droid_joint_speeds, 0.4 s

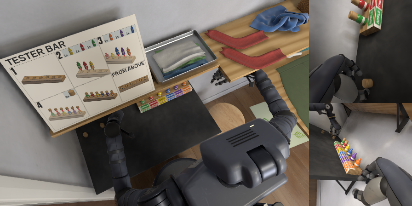R joints 1 52 6 81 118 -74 -73, 470 -386 73, 16 50 -85, 52 69 50, 10, tips 15 29 124, 15 65 125, 6 43 74, -10 40 66, -21 39 60. L joints 13 21 -10 110 25 -74 -37, 553 231 40, 31 29 -91, -68 73 0, 21, tips 15 -21 125, 15 -72 125, 6 -43 74, -10 -40 66, -22 -39 60. Torso joints 672. Base. Camera 98 219 1085, 38 -20 -90, -47 -88 0

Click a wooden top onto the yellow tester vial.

[0.00, 0.00, 0.00, 0.00, 0.00, 0.00, 0.00, 0.89, 0.000, 0.000, 0.000, 0.000, 0.000, 0.000, 0.000, 0.000, 0.000, 0.000, 0.000, 0.000, 0.000, 0.000, 0.000, -0.01, 0.00, -0.01, -0.14, 0.01, 0.14, -0.06, 0.78, 0.000, 0.000, 0.000, 0.000, 0.000, 0.000, 0.000, 0.000, 0.000, 0.000, 0.000, 0.000, 0.000, 0.000, 0.000, 0.000, 0.000, 0.000, 0.000]
